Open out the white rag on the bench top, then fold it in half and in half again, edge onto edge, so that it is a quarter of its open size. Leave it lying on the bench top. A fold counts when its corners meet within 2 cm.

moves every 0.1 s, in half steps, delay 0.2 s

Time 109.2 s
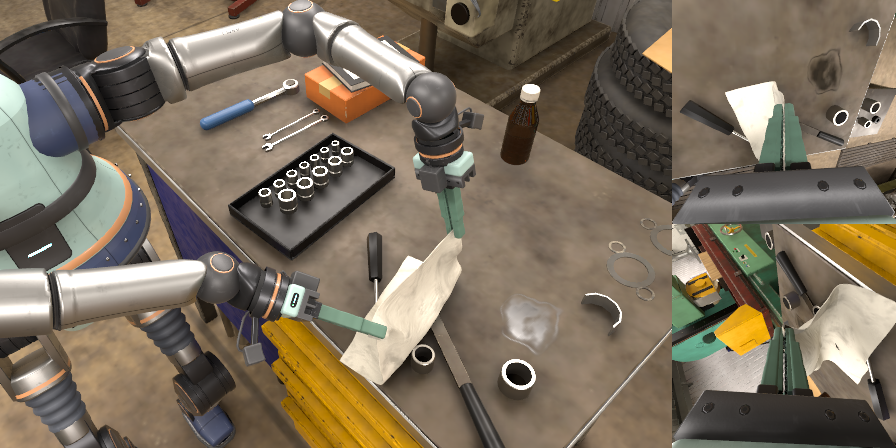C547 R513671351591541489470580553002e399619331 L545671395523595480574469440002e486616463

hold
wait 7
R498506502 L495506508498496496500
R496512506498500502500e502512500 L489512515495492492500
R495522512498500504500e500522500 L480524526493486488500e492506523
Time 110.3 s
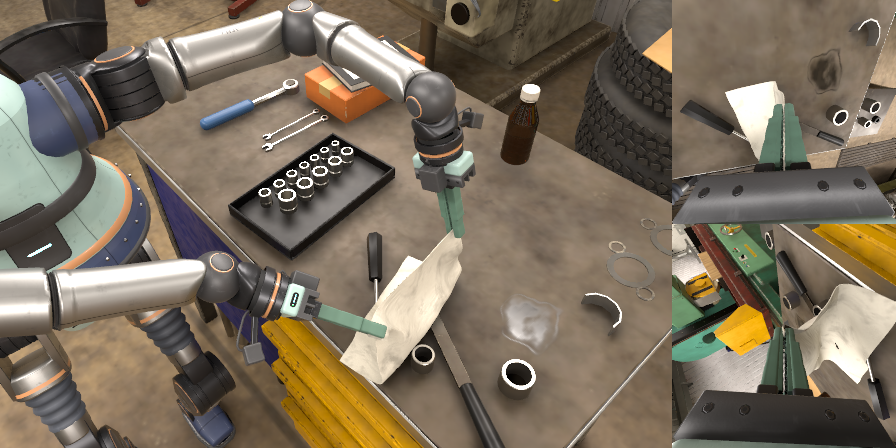C547 R513671351590541489470580553002e399619331 L545671395523595480574469440002e486616463

R491532513498500506500e500526502 L474532532491482485500
R485544515499500508500e496528500 L472542532486484479500
R481548517499498510500e498530500 L474548528486488475500
R479556514501500510500 L478556522486494473500
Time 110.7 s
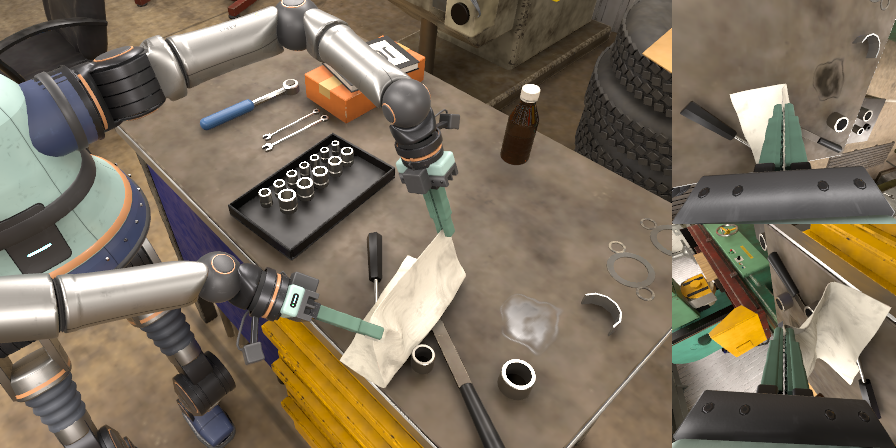C547 R512675353589544489468579552002e399623331 L541675400533592478576460449002e481618473

R477558512501500512500 L481558516486500473500e463514545
R477558512501500514500e496528502 L483556515486502473500e468504533
R481554508499498512500e494536500 L485552513486502477500
R486544503499498510500e496530502 L489540509489500483500
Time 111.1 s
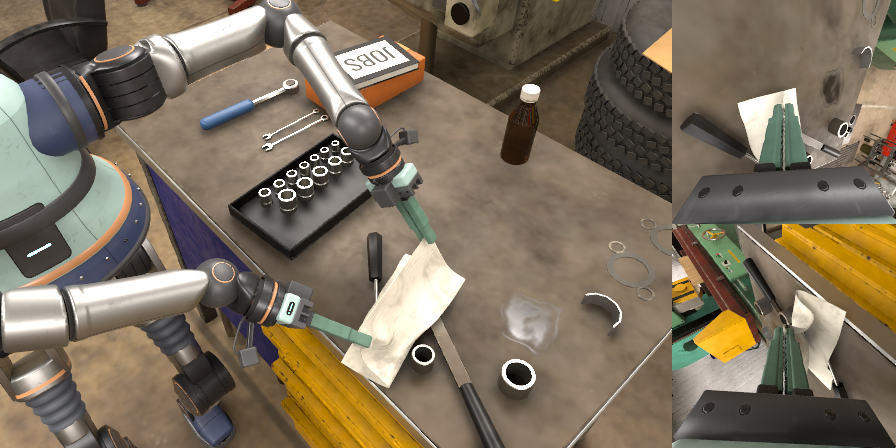C547 R508687357586550489462576552002e399629331 L535687404550581470569441458002e472623484

R492526503498500506500e498518504 L494524506493500488500
R494512502500500504500e498508500 L498512504
hold
hold
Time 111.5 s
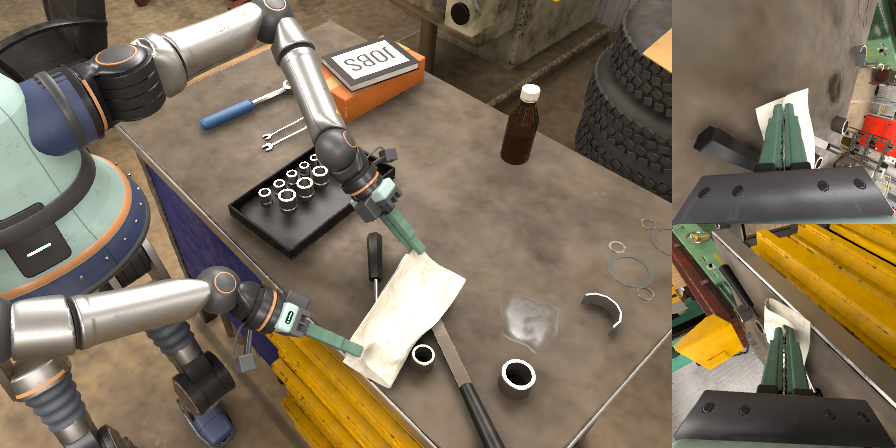C547 R505696359582556490456574551002e398635332 L532696406559571462561430463002e469623488

hold
L498502504504498506500
R498500500500500500511 L494504502509498511511
L492504503511498513500
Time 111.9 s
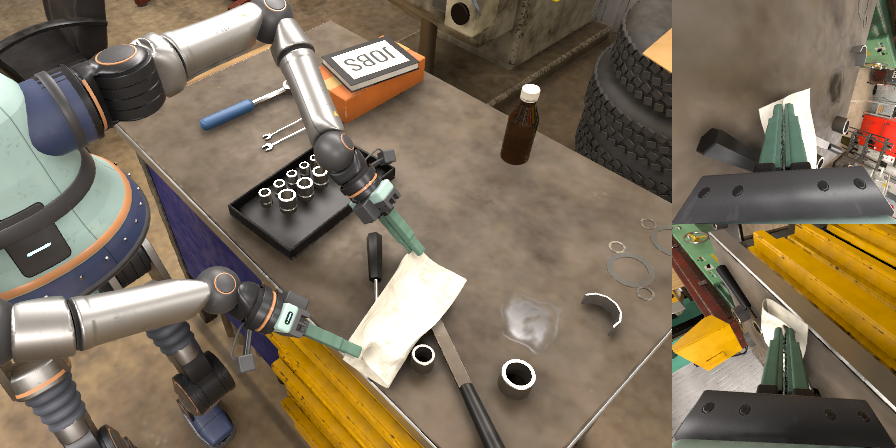C547 R504696359582557490455573551002e398635332 L532696406560571462560429463002e469623488

R496498504500500500507 L490502501507500512512
R490494505 L488498505505500510500
R482492505 L487492507505500510500
R472488504 L483484511505500510500
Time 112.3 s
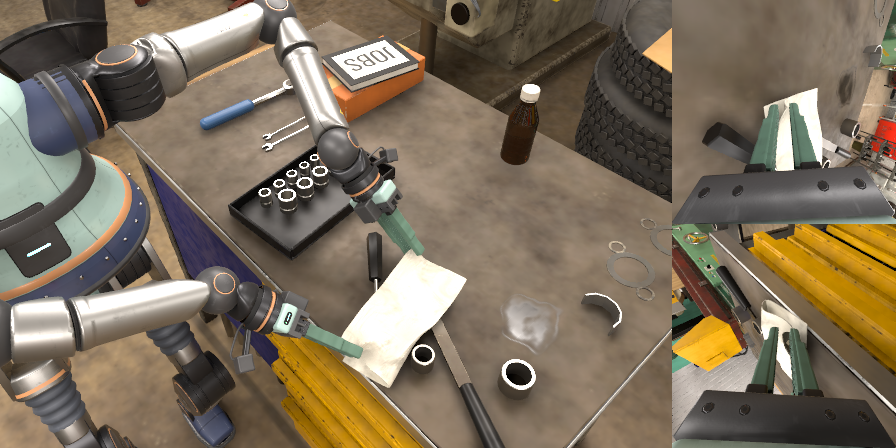C547 R504696359581557490455573552014e398635332 L530697407554578467566437459014e470623487

R464484505 L481474514505496510500
R462474503508504501500 L483462511498478520500
R464464499518508501526 L488454505488458531540
R462454499526512504500 L500456498487442535540
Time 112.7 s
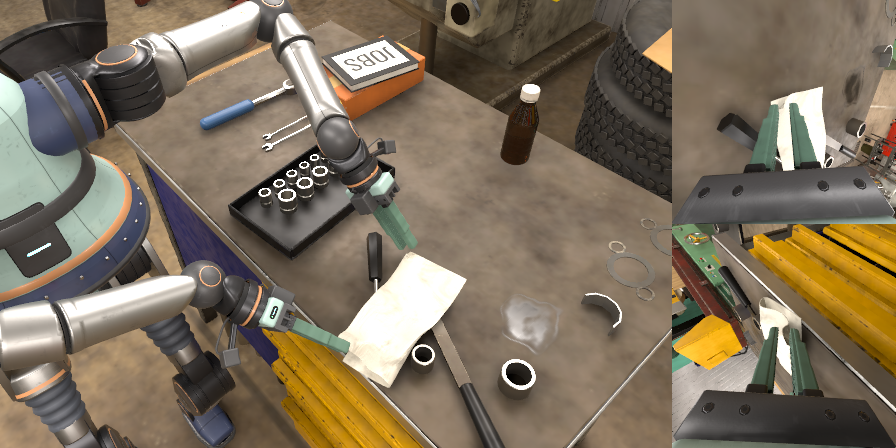C547 R498693360582557490455573552014e396633326 L527694409549582471571443458014e468623488

R460446501533514506500 L508462495489434537540
R460442503539516509500 L515472493489430537534
R462440503541518511500e475482464 L519482490491428537500
R468446502537516509500 L523488486493428535500
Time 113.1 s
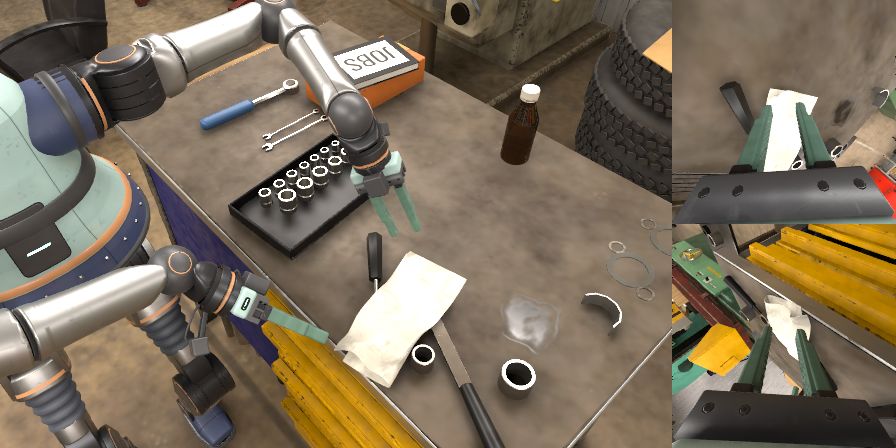C547 R490684360579560494459561568036e391628317 L527684410536591481593462495036e472622484

R476462502529512508500 L523492484494428533500
R488480501516506505500 L523498482500428530500
L525502480504428526500
R500500502 L523506480506432524500e530488427
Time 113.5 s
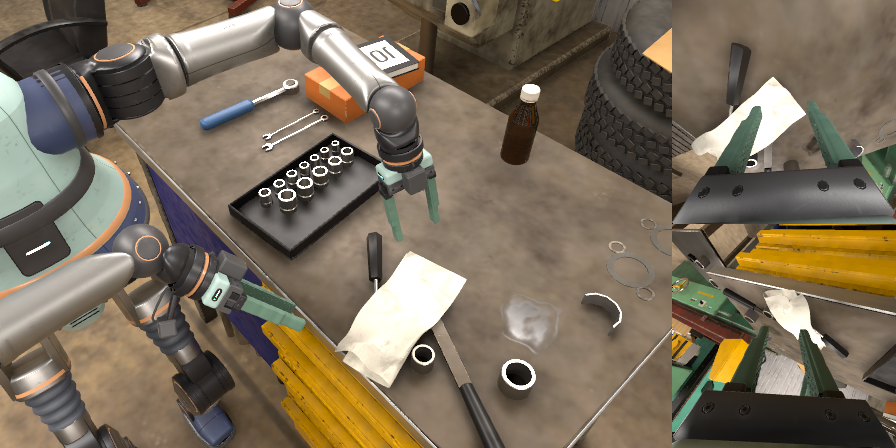C547 R482672360575566502465537586040e386624310 L532681407518598491587488548061e481619473

L519506485506442520500e523486436
L511502491503466512500
L504500498500488504500
hold
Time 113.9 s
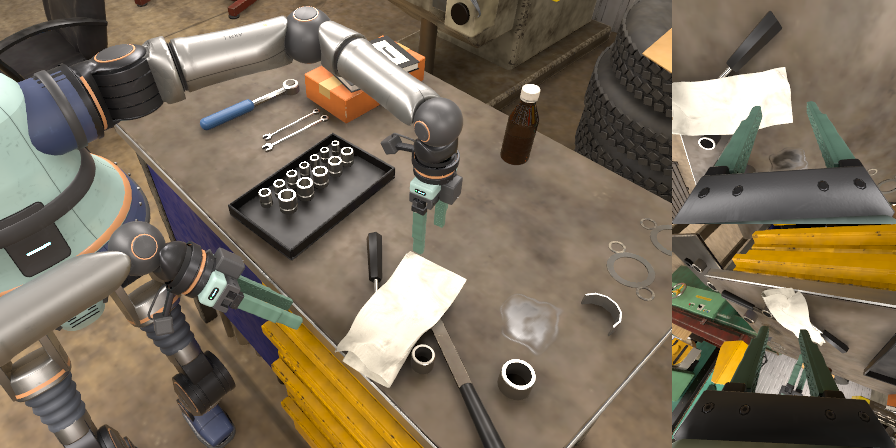C547 R482672360574567503465535587040e386624310 L537682404502600500555499584061e488616457

L500502502500500498500
hold
hold
L504506496500472500496
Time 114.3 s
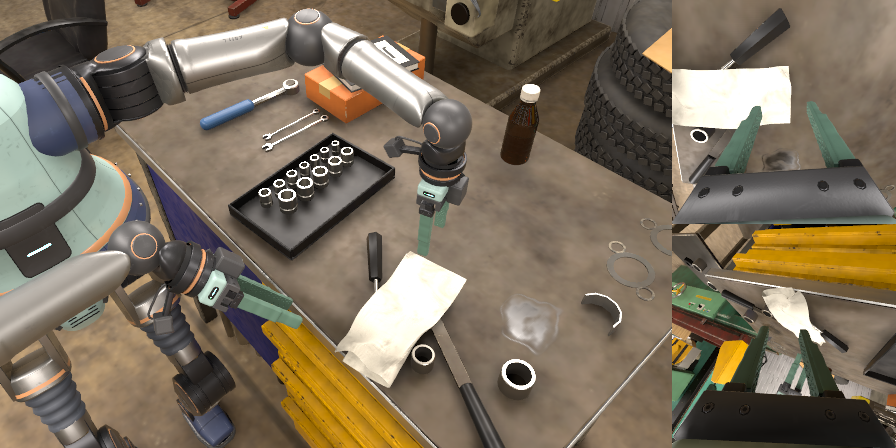C547 R482671361574567503465535587040e386624310 L537682403500600500550500587061e489616456

L508514493500442500500
L509520491500424502500
L509520491500420502500
L509520489500420500500
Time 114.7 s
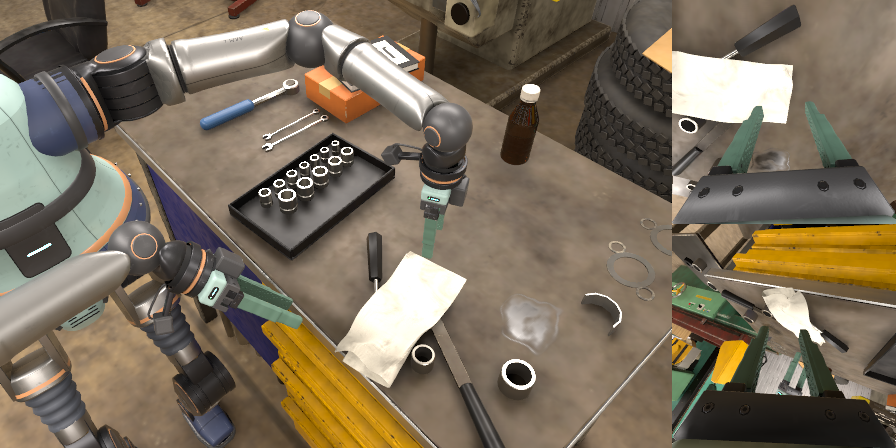C547 R482671361574567503465535587040e386624310 L538683403501600500531500595057e489617455

L507520491500418500500
L503522492502418500500e501500488
L498524494502418500500e501498492
L494526496500420500500
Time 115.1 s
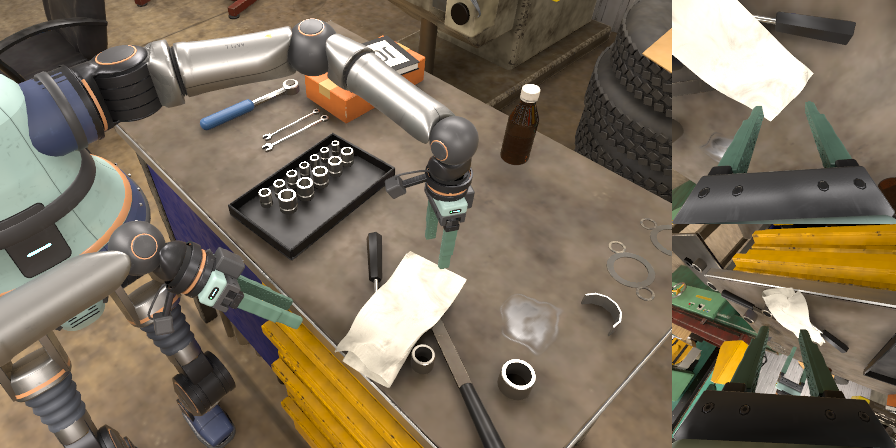C547 R482671361574567503465535587040e386624310 L540688401500600500472500596057e490618451

L494528498500424500500
L496532500500450500500
L496534502500480500500
L495526512
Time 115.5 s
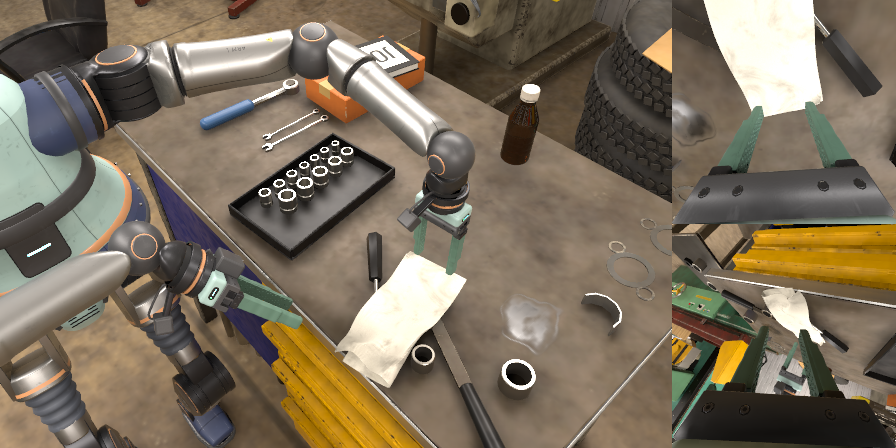C547 R482671361574567503465535587040e386624310 L539694400500600500422500563057e490619450

L494512521
L492506523
L491508519
L495512512
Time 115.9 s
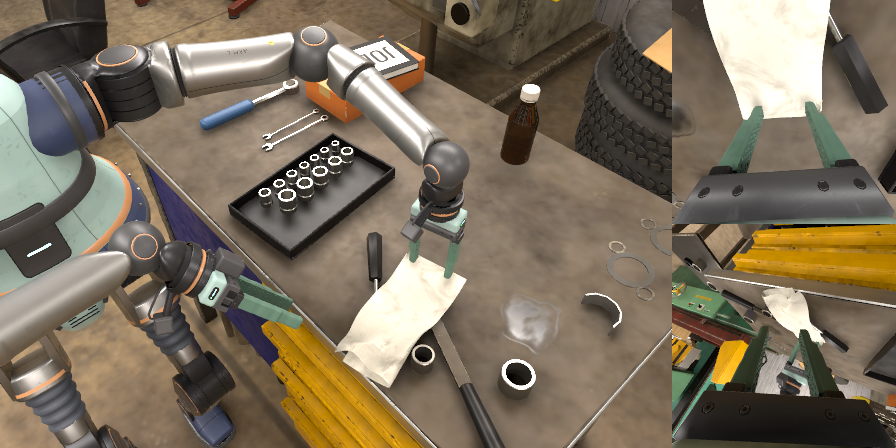C547 R482671361574567503465535587040e386624310 L538699402500600500417500556057e490621452

L496514506
L498508502
hold
hold
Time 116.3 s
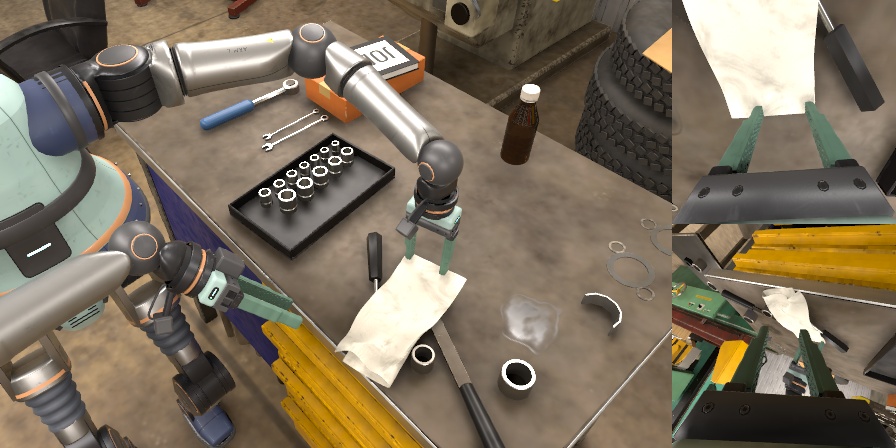C547 R482671361574567503465535587040e386624310 L537701405500600500417500556057e489621455

L500506504
L503508508
L507508515502500502500
L512508523
L516508531
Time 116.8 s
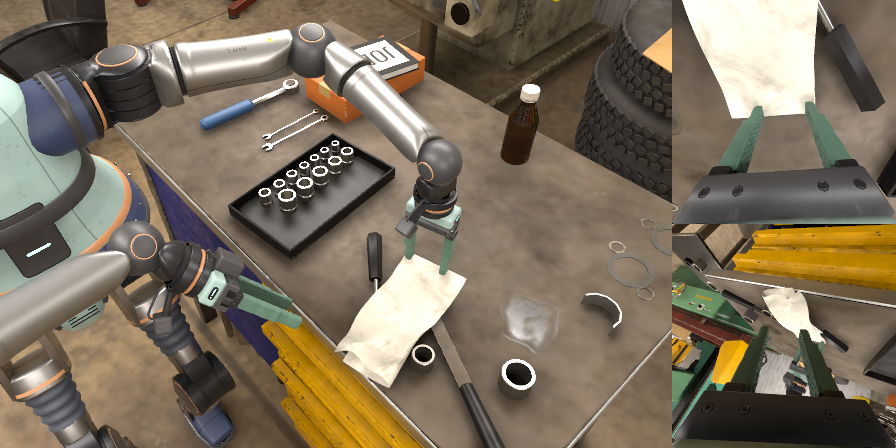C547 R482671360574567503465535587040e386624310 L537701405500600499417501556057e489621455

L519508535
L519508533
L514508529
L510508519
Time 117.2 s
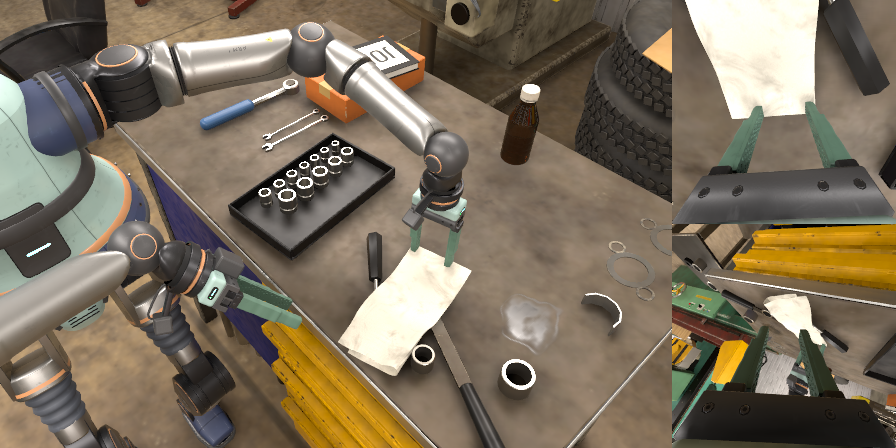C547 R482671360574567503465535587040e386624310 L540701410500600500417500556057e489622456

hold
L500508504
hold
L500508506
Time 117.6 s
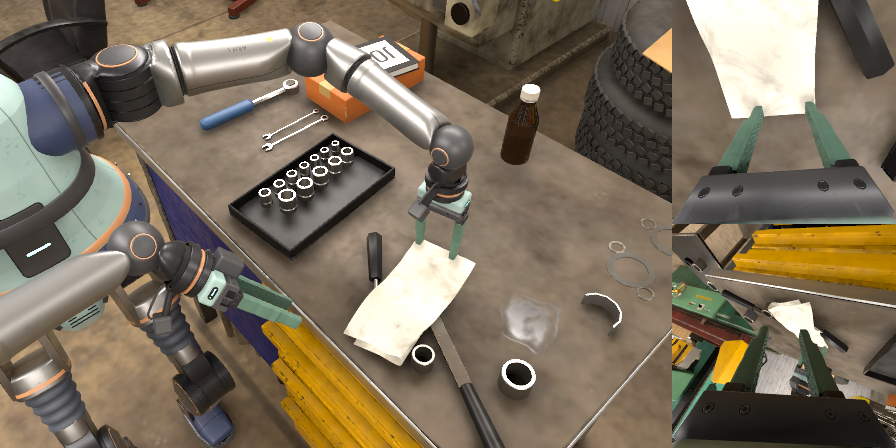C547 R482671360574567503465535587040e386624310 L542701413500600500417500556057e488622457

L507508515
L514508527
L523508542502498502500
L528508556502494502500
L531508564500488502500
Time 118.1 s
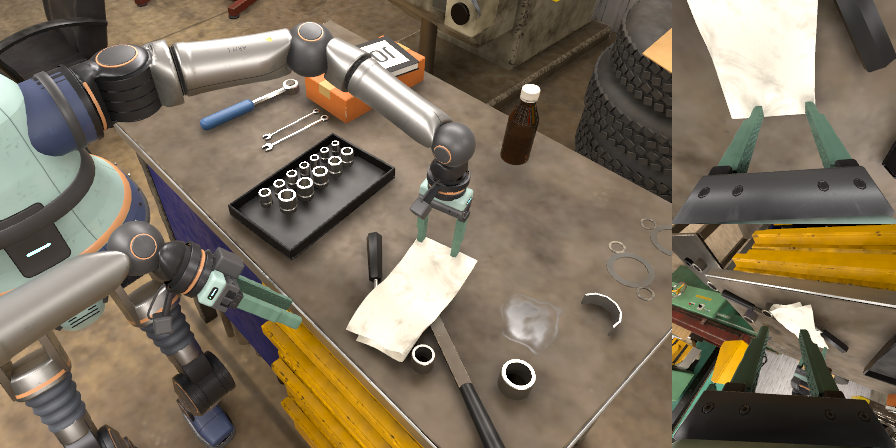C547 R482671360574567503465535587040e386624310 L543701416500600500417500556057e488622457

L533508570502482500500e498500502
L530508572502478500500
L524508576502476502500
L516508577502476502500
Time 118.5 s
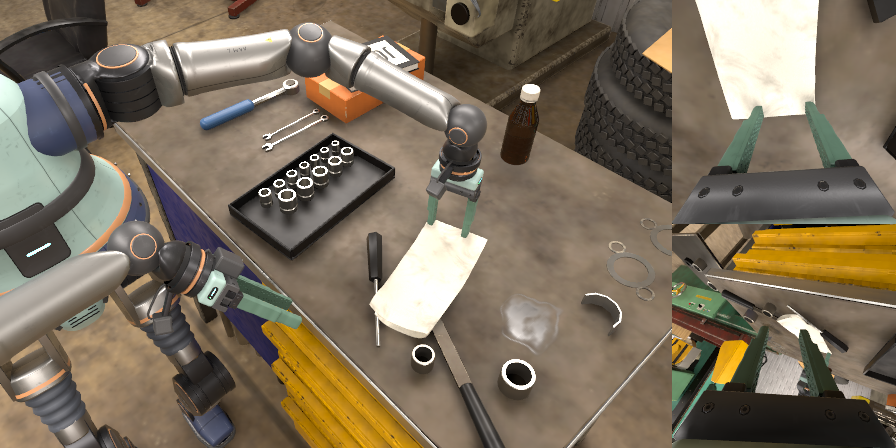C547 R482671360574567503465535587040e386624310 L550701428500600499413500549057e488623458

L508508578502474502500
L502508580502474502500
L498508576502474502500
R502500500 L493508571502474502500
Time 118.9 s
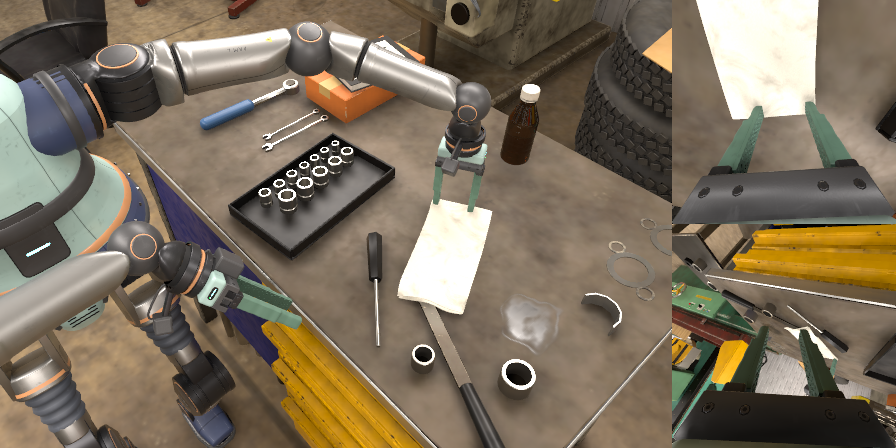C547 R482671360574567503465535587040e386624310 L554701443500600499405500533057e487624461

L493506565502476502500
L494506551502482502500
L495506535502488502500
L496506520
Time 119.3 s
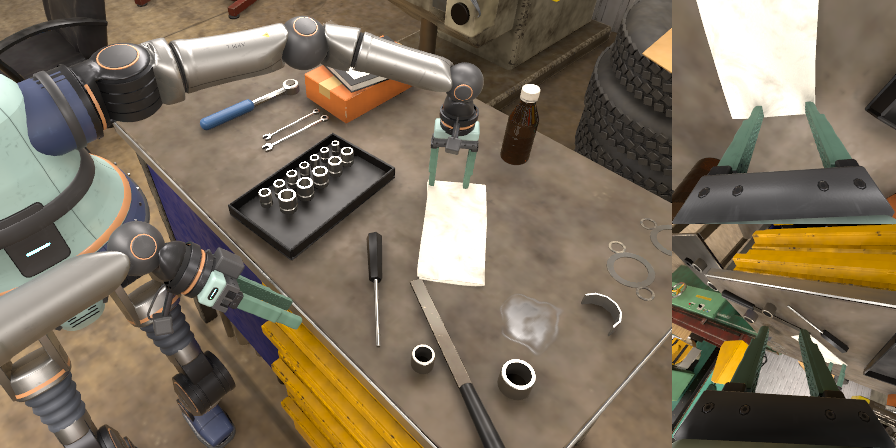C547 R482671360574567503465535587040e386624310 L554701458500600499401500515057e485624466

hold
hold
L500484496500502502504
L499462486500510502500
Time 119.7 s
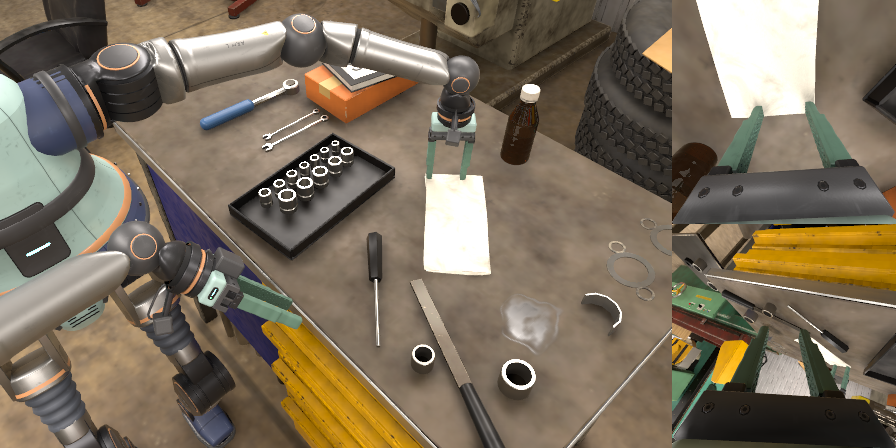C547 R482671360574567503465535587040e386624310 L553701462500600500400500509057e484624468

L499444456500528500500
L496438428500548500500
L497452412500564500500
Re502500500 L497474410502570500500e514486473
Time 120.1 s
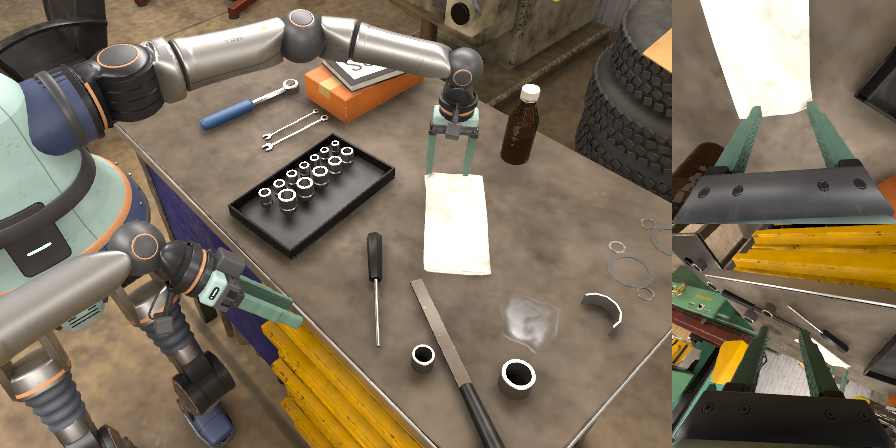C547 R482671360574567503465535587040e386624310 L553694458500600500402500519061e483622469

L495490408502574502500
L495496404502578502500
L495500404502578502500
L496500402500578502500
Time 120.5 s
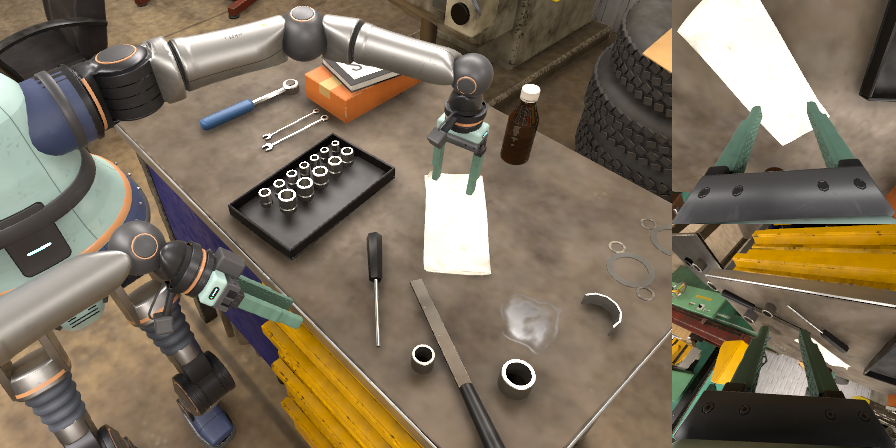C547 R482671360574567503465535587040e386624310 L552687438500600501424499565061e486619463

L496500402500578502500
L495500406502576502500
L496500422502564500500e510496445
L497500440500550500500e507494457
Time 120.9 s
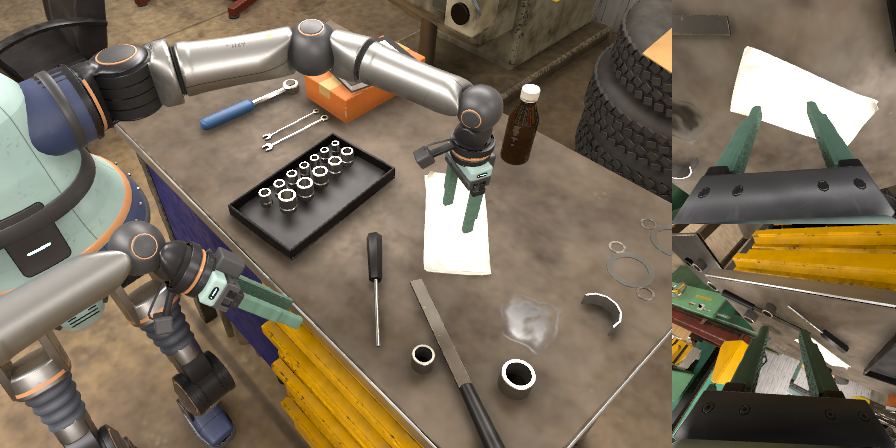C547 R482671360574567503465535587040e386624310 L551686417499600503473497596061e490619452

L500500470500526500500
L499502490
hold
L500500500498500500500
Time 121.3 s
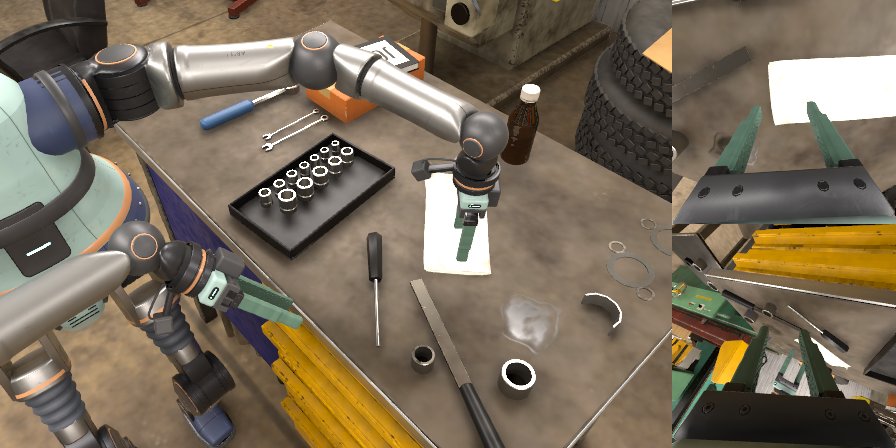C547 R482671360574567503465535587040e386624310 L550686404501600505509495599061e492618442

hold
hold
L502526500
L504550500502502500500
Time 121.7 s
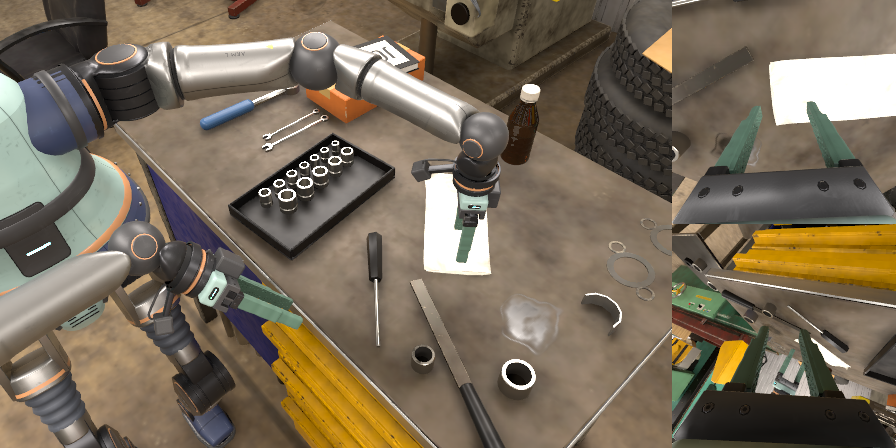C547 R482671360574567503465535587040e386624310 L550686404501600504510496599061e492619442

L506562500
L506560500500502500500
L504544500500502500500
L500528500
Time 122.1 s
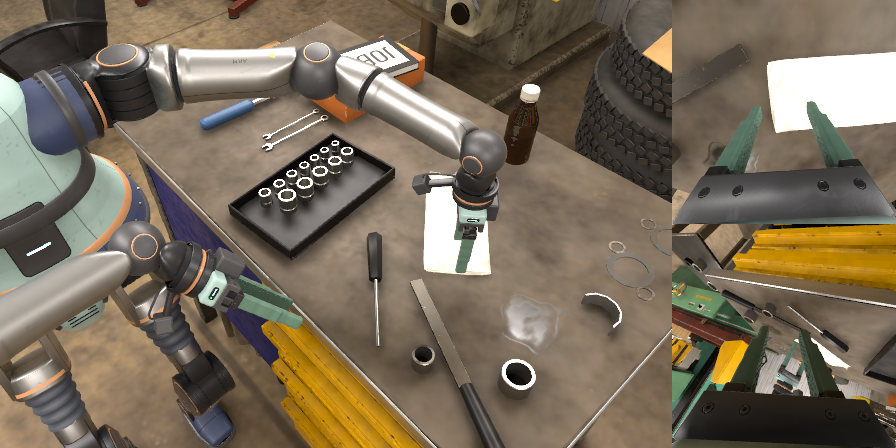C547 R482671360574567503465535587040e386624310 L551695404500600505511495599061e492622439

L500514500
hold
hold
hold
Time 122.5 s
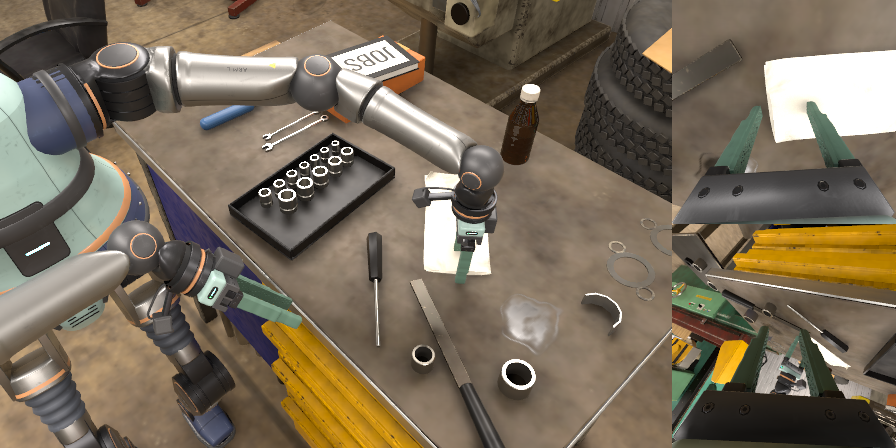C547 R482671360574567503465535587040e386624310 L552701404501600504512496599060e492626437

L500508500500500500500
hold
hold
hold
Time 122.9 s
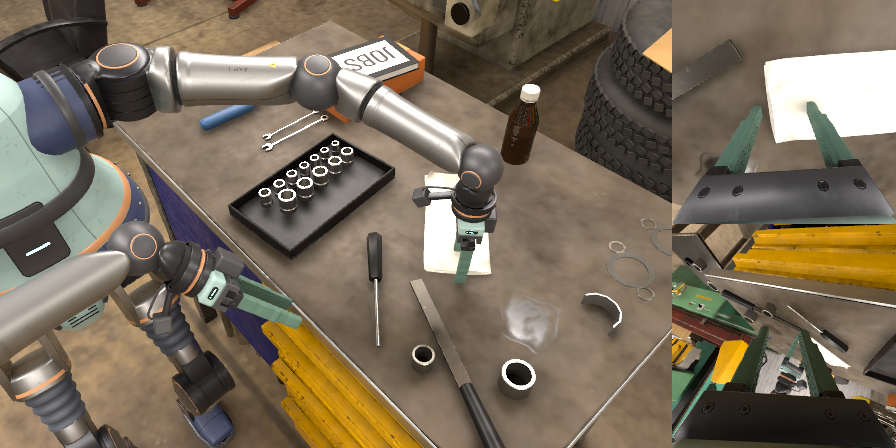C547 R482671360574567503465535587040e386624310 L552701404501600503512497599060e492626438

hold
L500508506502500502488
L501508512502500502476
L501508518
L502508520504500500475
L501508516504500500500
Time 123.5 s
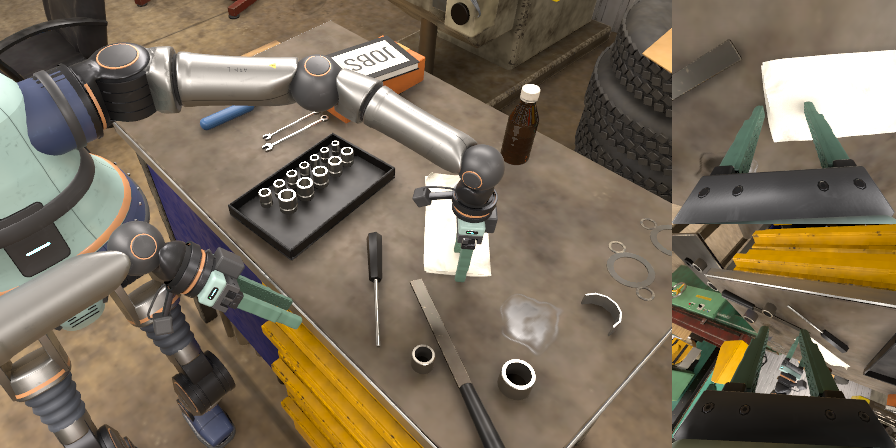C547 R482671360574567503465535587040e386624310 L552701404500600504512496599049e492626438

L501508514504500500490
L501508514504500500490
L501508518506500500490
L501508516504500502493
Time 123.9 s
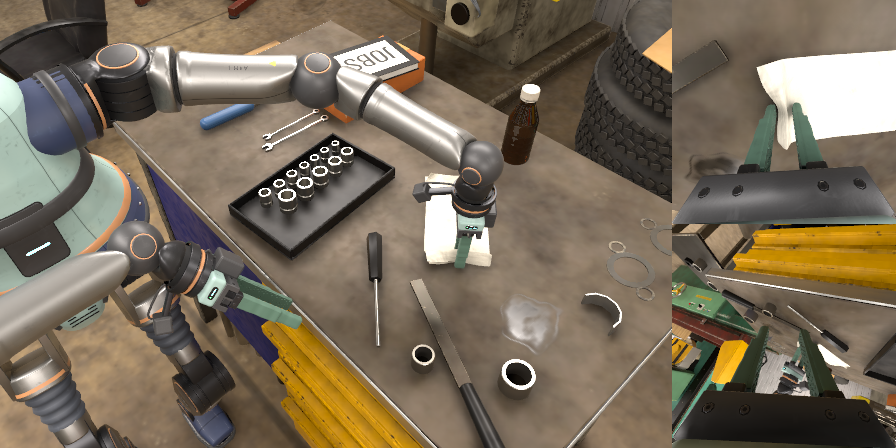C547 R482671360574567503465535587040e386624310 L552701408501600506512494599021e492625439

L501508516502500502494
L499506512
L499502510500500500500
L501484512498500500500
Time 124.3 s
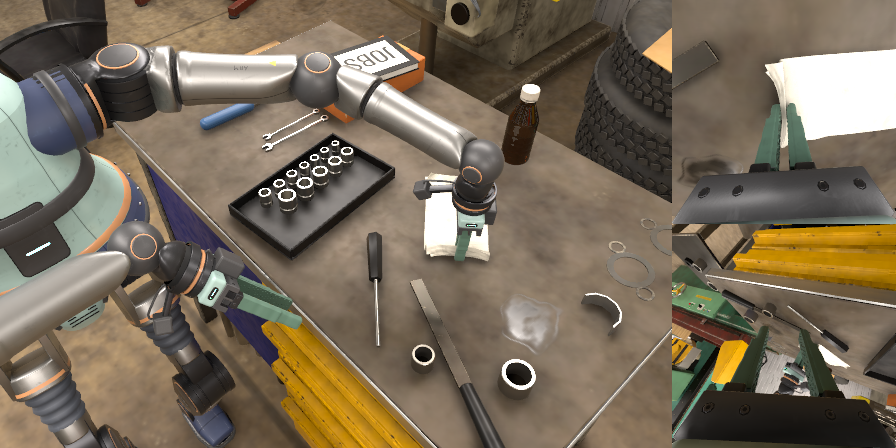C547 R482671360574567503465535587040e386624310 L553701410501600509512491599008e492625440

L501462514494500500500
L501452514492500501500
L501454512494500502500e498476520
L503472508
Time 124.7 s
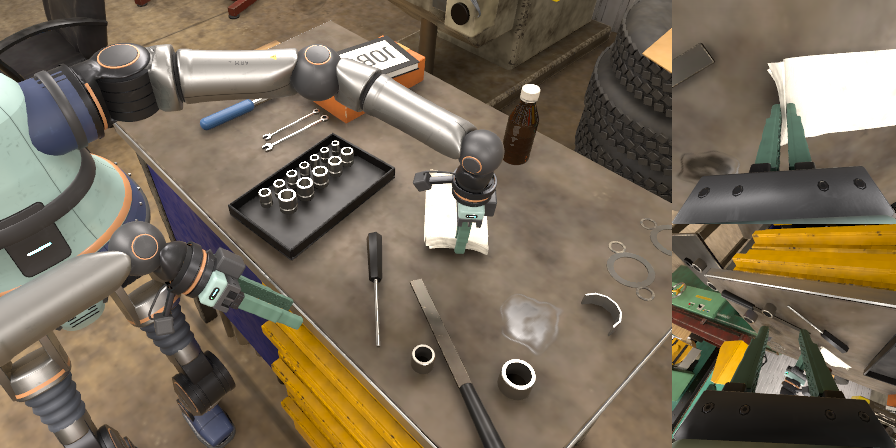C547 R482671360574567503465535587040e386624310 L553697413501600507512493599007e491624444

hold
L500500500
hold
L500498504498500500500
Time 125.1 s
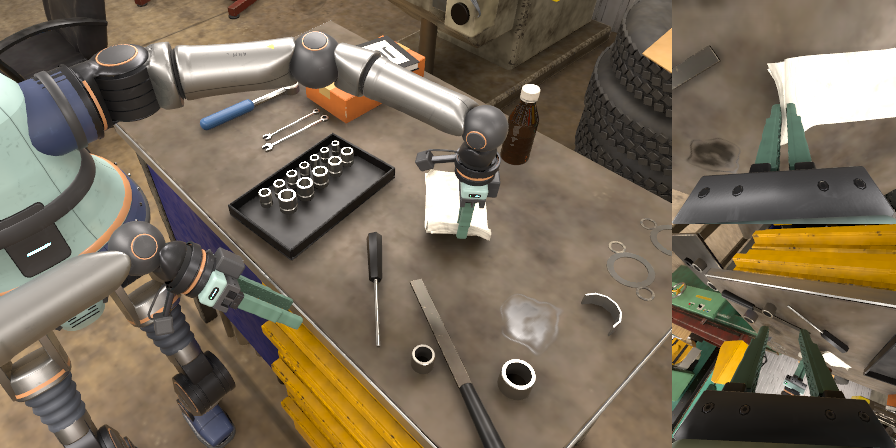C547 R482671360574567503465535587040e386624310 L553691415500600504512496599007e491620446

L502482522490500499500
L506464546484500499500
L507456564478500502500
L508460572474500502500
L508482580474500500500
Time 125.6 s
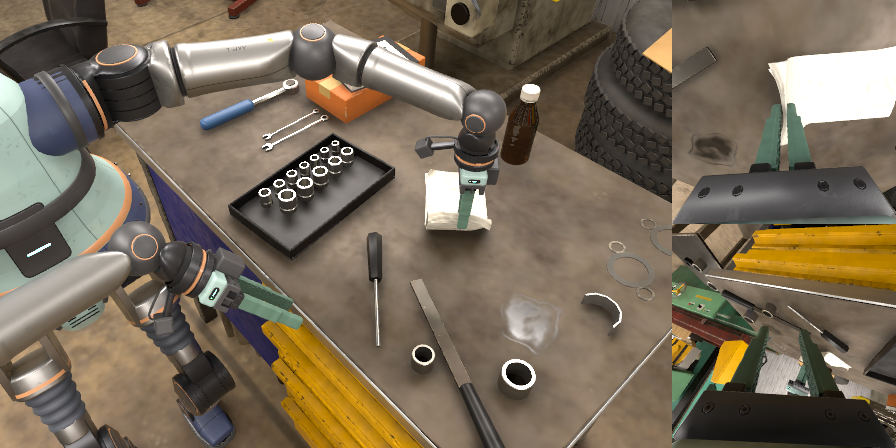C547 R482671360574567503465535587040e386624310 L553687420500600498512502599007e490619453

L508506584476500496500
L510532577475498492500
L509546569473496490500
L508550556475494488500
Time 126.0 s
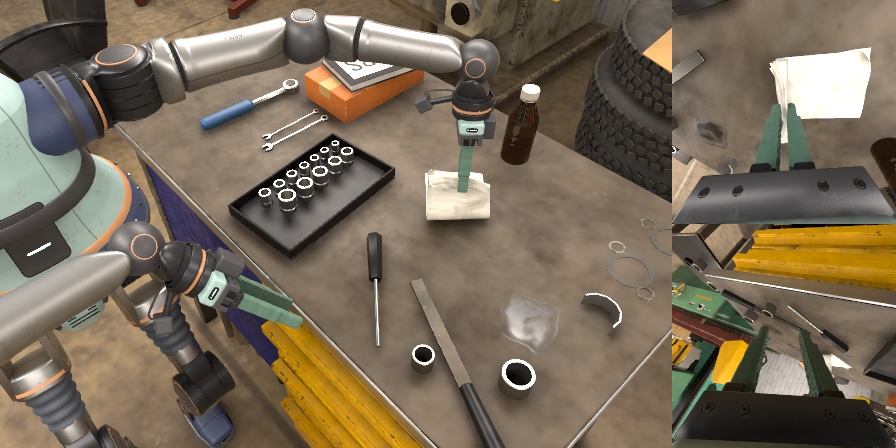C547 R482671360574567503465535587040e386624310 L555683436500598480512520597007e485620465

L507546542481496487500
L504526522489498493500
hold
L500500500
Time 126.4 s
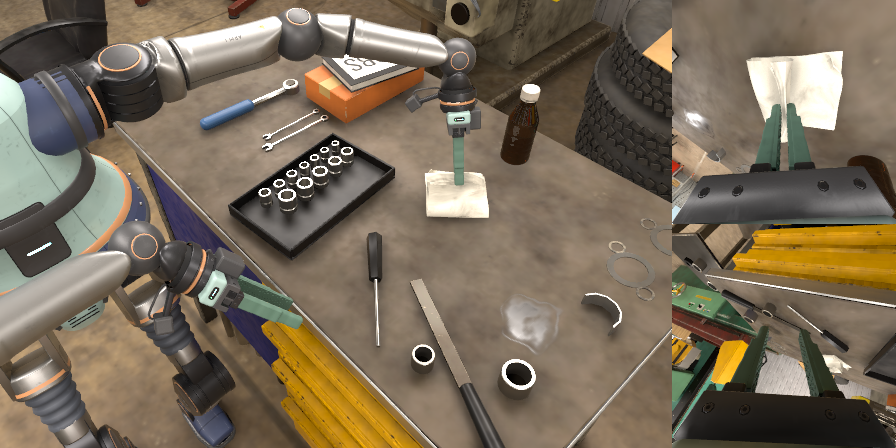C547 R482671360574567503465535587040e386624310 L557694449508592463511536592007e482623472

hold
L500502500500498500500
L495504510496494502500
L491506519494490504500
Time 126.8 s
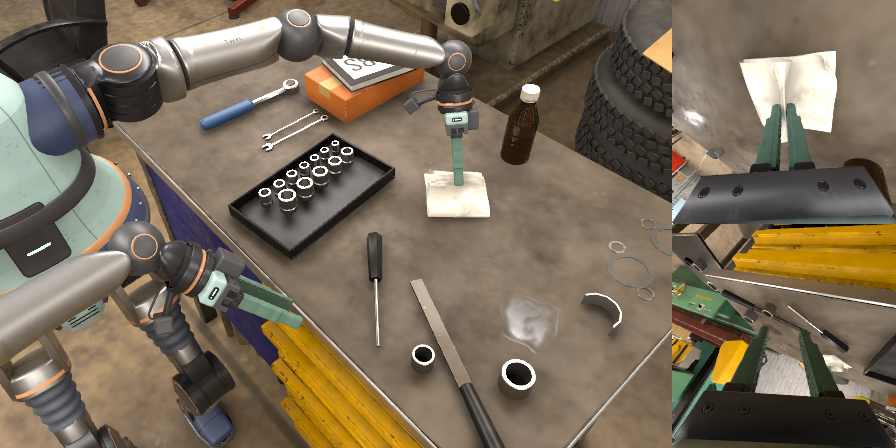C547 R482671360574567503465535587040e386624310 L557695450509592461511538592007e482624472

L493504517496492502500
hold
hold
hold
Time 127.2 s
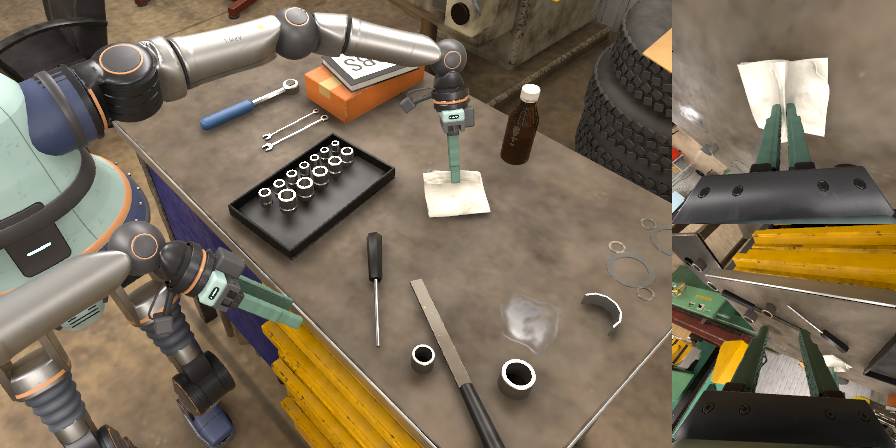C547 R482671360574567503465535587040e386624310 L556696452510591459506540591007e480624474

L502498500498500500511
L502500500500502500526
L500504506512500497500
L499506514526498494530
L499504518532498496500
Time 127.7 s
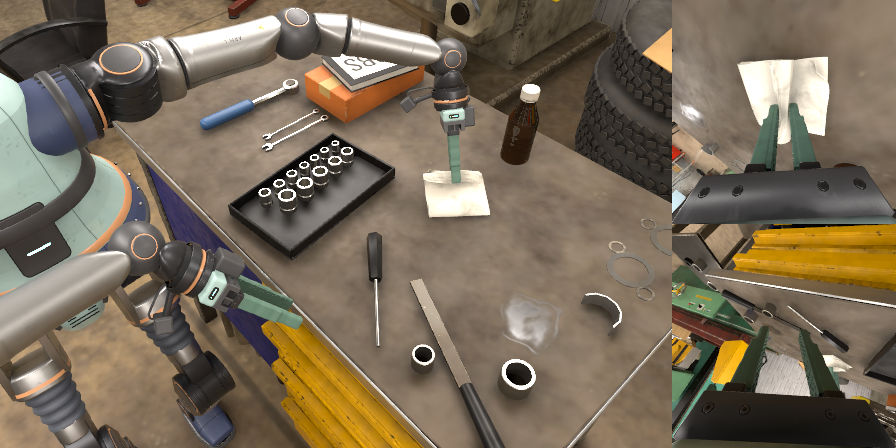C547 R482671360574567503465535587040e386624310 L556696452510591459506540591018e481624474

L501506516530500500500
L501506510520500500500
L500502504
hold
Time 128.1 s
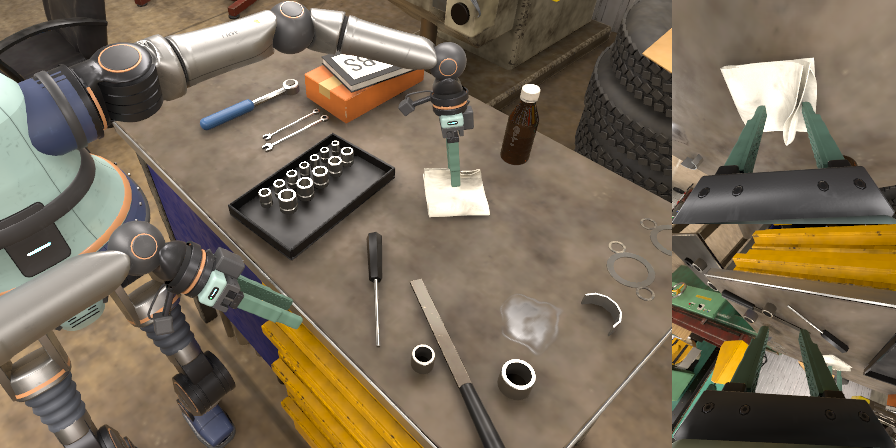C547 R482671360574567503465535587040e386624310 L556697456513597478506521598048e479622476

hold
hold
L499504512512502505500
L500506524525502506500
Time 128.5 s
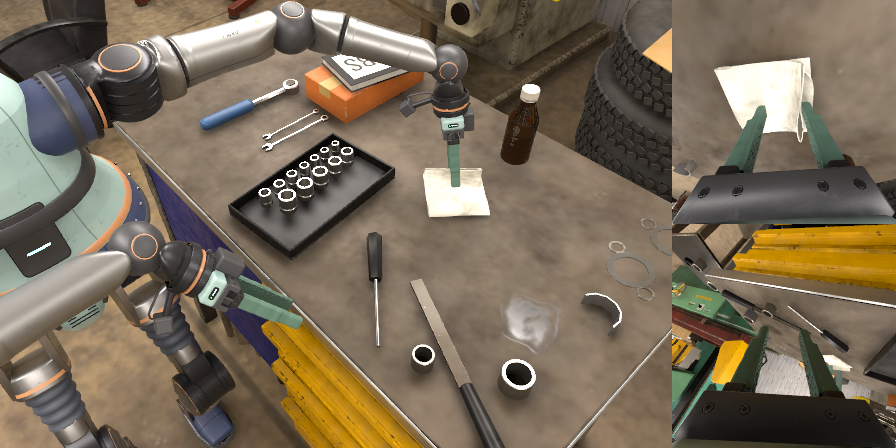C547 R482671360574567503465535587040e386624310 L556697456513597481507518598048e479622476

L500506530524500504500
L501506538518500501500
L499504542510500499500
L499502544504500500500
